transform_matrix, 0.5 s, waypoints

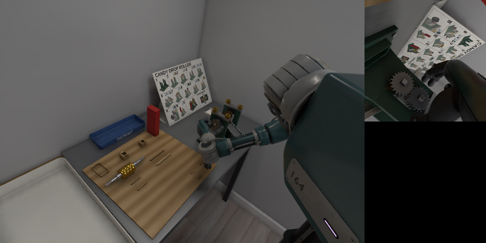R 36 -556 140, -76 -65 -1, 64 -75 -18, 62, tips 15 8 125, 23 85 126, 6 85 125, -10 40 66, -21 39 60. Base. Camera 351 146 703, -18 -78 -60, -98 14 11
matrix: -0.109 0.636 -0.764 0.036 0.137 -0.752 -0.645 -0.556 -0.985 -0.175 -0.005 0.140; gripper: 0.062; thumb: 0.015 0.008 0.125; index: 0.023 0.085 0.126; middle: 0.006 0.085 0.125; ring: -0.010 0.040 0.066; little: -0.021 0.039 0.060
base: 0.000 0.000 0.000

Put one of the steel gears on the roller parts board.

matrix: -0.108 0.636 -0.764 0.027 0.137 -0.752 -0.645 -0.563 -0.985 -0.174 -0.006 0.140; gripper: 0.047; thumb: 0.015 0.015 0.125; index: 0.023 0.076 0.126; middle: 0.006 0.075 0.125; ring: -0.010 0.041 0.066
base: 0.000 0.000 -0.001
